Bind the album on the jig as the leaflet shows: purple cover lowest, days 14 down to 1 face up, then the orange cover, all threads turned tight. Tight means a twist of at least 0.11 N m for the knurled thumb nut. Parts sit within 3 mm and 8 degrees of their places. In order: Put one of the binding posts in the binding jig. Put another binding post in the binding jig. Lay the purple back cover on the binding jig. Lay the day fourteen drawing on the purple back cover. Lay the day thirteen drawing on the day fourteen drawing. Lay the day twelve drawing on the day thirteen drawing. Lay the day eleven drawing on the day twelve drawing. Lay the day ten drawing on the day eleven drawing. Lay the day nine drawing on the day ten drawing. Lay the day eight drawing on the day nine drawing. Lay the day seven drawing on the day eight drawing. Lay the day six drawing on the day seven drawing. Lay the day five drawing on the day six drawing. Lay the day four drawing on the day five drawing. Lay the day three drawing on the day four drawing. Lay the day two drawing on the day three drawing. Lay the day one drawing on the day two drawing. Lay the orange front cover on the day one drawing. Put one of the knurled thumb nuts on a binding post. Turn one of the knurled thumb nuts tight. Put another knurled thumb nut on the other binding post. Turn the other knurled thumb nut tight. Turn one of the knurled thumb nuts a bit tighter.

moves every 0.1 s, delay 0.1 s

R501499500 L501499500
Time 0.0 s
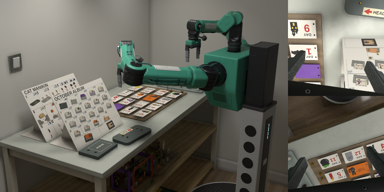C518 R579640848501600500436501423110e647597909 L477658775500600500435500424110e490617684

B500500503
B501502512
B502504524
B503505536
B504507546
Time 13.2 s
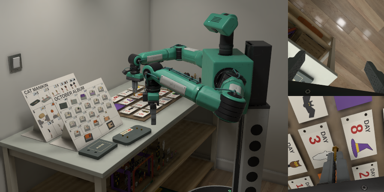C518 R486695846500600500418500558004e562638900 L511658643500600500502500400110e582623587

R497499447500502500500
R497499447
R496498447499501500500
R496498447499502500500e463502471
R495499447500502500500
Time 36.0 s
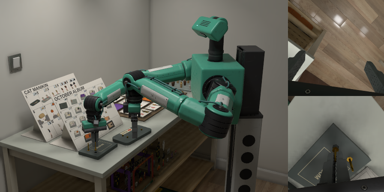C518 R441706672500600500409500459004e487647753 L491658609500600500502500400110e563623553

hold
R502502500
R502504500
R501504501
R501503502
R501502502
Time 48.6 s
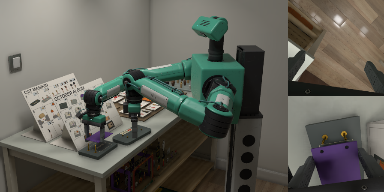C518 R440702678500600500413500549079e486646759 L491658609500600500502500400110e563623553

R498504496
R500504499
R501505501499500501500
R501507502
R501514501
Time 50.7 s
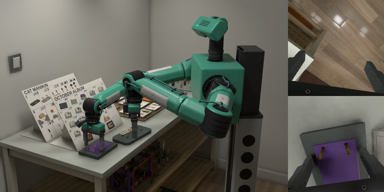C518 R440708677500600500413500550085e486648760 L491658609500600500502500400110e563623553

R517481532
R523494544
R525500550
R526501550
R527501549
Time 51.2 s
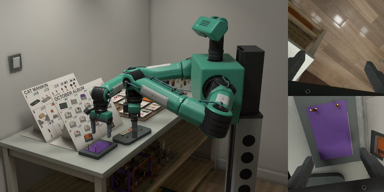C518 R450702698499600500413500550085e486648788 L491658609500600500502500400110e563623553

R527501549
R526501550
R526501550
R527501550
R527501550
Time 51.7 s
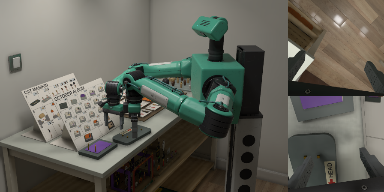C518 R464702725499600500413500550085e494649816 L491658609500600500502500400110e563623553

R526500550
R525500550
R526501550
R526502550
R526501550
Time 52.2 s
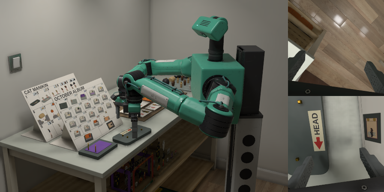C518 R476702749500600499413500550085e507649837 L491658609500600500502500400110e563623553

R526501550
R525501550
R523501550
R518500552501500500500
R510500553
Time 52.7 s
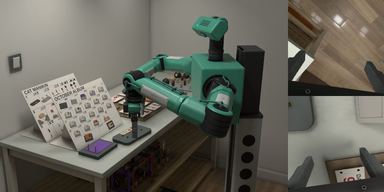C518 R490703777500600499413500550085e532645860 L491658609500600500502500400110e563623553

R498501552
R486501550e529488513
R473500544
R463499537
R456500530
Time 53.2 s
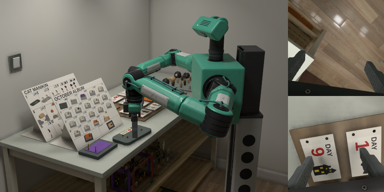C518 R486704804500600500413500549085e551640869 L491657609500600500502500400110e563623553

R453499525
R451499521
R450499520
R450499520
R450499520e468503482
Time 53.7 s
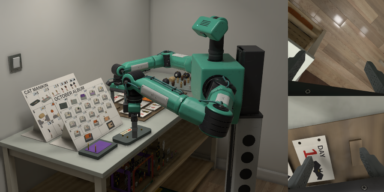C518 R456704820501600500413501550085e537643862 L491657609500600500502500400110e563623553

R450500519e466502479
R452499518e466502477
R460499515500500501500e469501478
R470499511
R481499507
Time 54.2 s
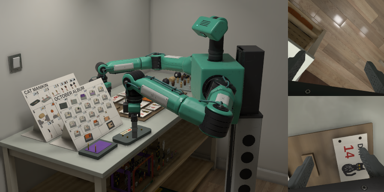C518 R431704830501600499413501550085e521643852 L491658609500600500502500400110e563623553

R490499503
R496499500
hold
hold
hold
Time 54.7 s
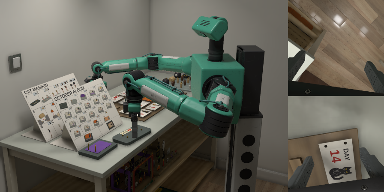C518 R427704831500600500413500549085e518643850 L491657609500600500502500400110e563623553

R502506502
R503513504
R503516505500501500500
R503514504
R502511502
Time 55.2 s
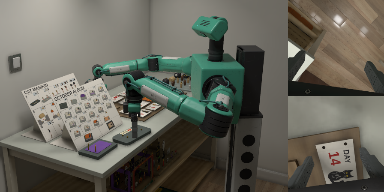C518 R428710833500600500414500550085e519645850 L491657609500600500502500400110e563623553

R502510500
R501507500
R501505500
hold
hold
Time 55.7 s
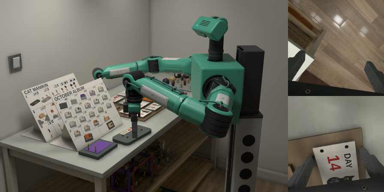C518 R428715833500600500414500550085e519647850 L491658609500600500502500400110e563623553

R501499500500500500485
hold
hold
hold
R501497500
R501489500500500501496
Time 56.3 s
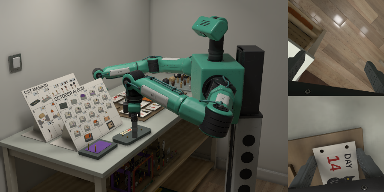C518 R428715833501600500414501550073e519647850 L491658609500600500502500400110e563623553

R502479499
R509470497500500500500
R518468493
R531478486
R542491480
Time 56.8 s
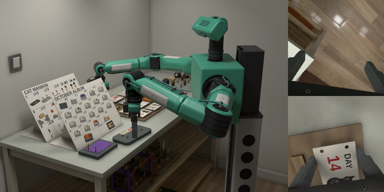C518 R432704832500600500414500550073e523643854 L491658609500600500502500400110e563623553

R548498478
R549500478
R549500477
R550500477
R550500477
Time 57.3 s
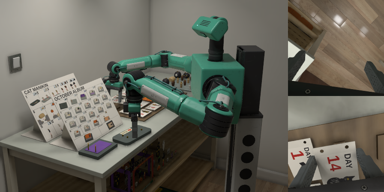C518 R457701820499600500414499550073e539641864 L491657609500600500502500400110e563623553

R549501476
R547501473e517496507
R544500468e510496504
R537500462500499499500e497500499
R530501456
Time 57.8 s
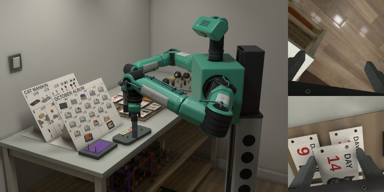C518 R485701804499600500413499550073e550640869 L491657609500600500502500400110e563623553

R517500450
R505499448
R494499448
R487499448e449508469
R481499450
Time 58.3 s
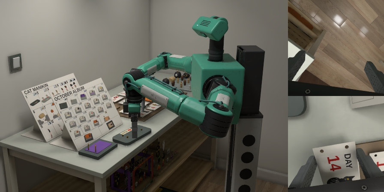C518 R489701779500600500413500550073e533644861 L491658609500600500502500400110e563623553

R478499452
R477499453
R477499453
R477499453
R477499453
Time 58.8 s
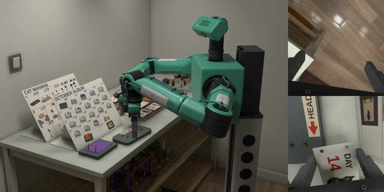C518 R476701749501600501413500550073e505649834 L491658609500600500502500400110e563623553

R477499453
R477499453
R476499453
R476499453
R477499454
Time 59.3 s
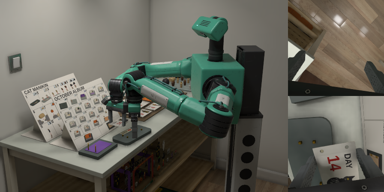C518 R462701722501600501413500550073e491650807 L491658609500600500502500400110e563623553

R477499454
R476499454
R476499454
R476499455
R477498457
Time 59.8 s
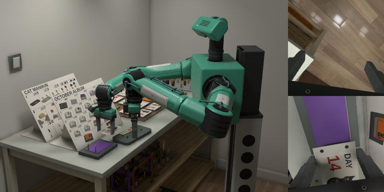C518 R451702698501600501413500550073e485648784 L491658609500600500502500400110e563623553

R481498464
R486499473
R491499484
R495499493
R498499498499500500500
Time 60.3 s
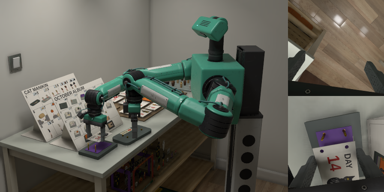C518 R441701679500600501413500549073e486646761 L491658609500600500502500400110e563623553

hold
hold
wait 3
R501499502
hold
R501499502
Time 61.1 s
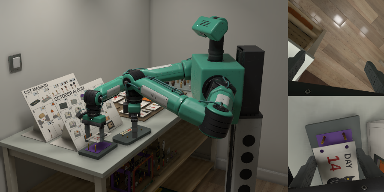C518 R440702679500600500413500549073e486646761 L491658609500600500502500400110e563623553

hold
hold
R499501497
R497504493
R498505495
R500504499
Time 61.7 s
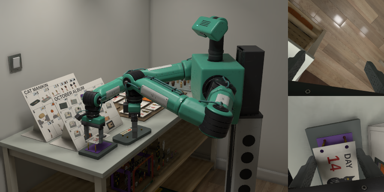C518 R439703677500600500413500549073e486646758 L491658609500600500502500400110e563623553

R501505501
R501507502
R501512502
R501518501
R501517500
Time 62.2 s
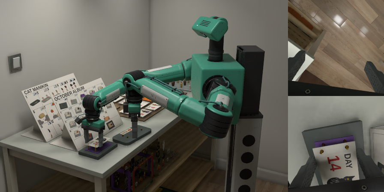C518 R439708677500600500413500549073e486649758 L491658609500600500502500400110e563623553

R501513501
R501507502
hold
hold
R501499501500500500510
R501499501500500500509
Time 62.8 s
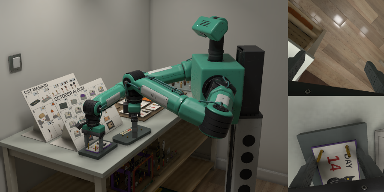C518 R439714677500600500413500549073e487652757 L491658609500600500502500400110e563623553

hold
hold
R501493501
R501482501
R504474505500500500503
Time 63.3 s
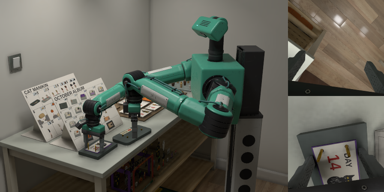C518 R439712677500600500413500549082e487650757 L491658609500600500502500400110e563623553

R509471514
R515477526
R522489540
R527498547
R528500549500500500500
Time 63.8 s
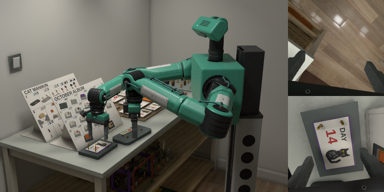C518 R445701688500600500413500549085e485647773 L491658609500600500502500400110e563623553

R529501549
R529501549
R528501549
R528501550
R528501550
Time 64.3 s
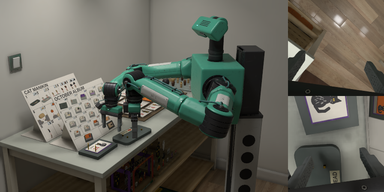C518 R460702714499600500413499549085e489649803 L491658609500600500502500400110e563623553

R528501549
R528501548
R528500549
R526500550
R524501552
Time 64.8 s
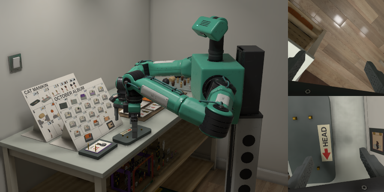C518 R476702744499600500413500549085e506649835 L491658609500600500502500400110e563623553

R521502553
R518501553
R515500553
R512501554e545488535
R509501555
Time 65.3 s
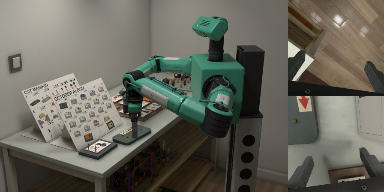C518 R486703773500600500413500549085e530645858 L491658609500600500502500400110e563623553

R506500555
R503500555
R500500555
R498500555
R498500555
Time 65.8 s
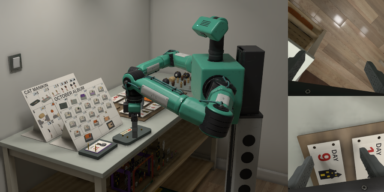C518 R488703800500600500413500549085e550640869 L491657609500600500502500400110e563623553

R498500554
R498499555
R497499555
R497500555501501501500
R498500554
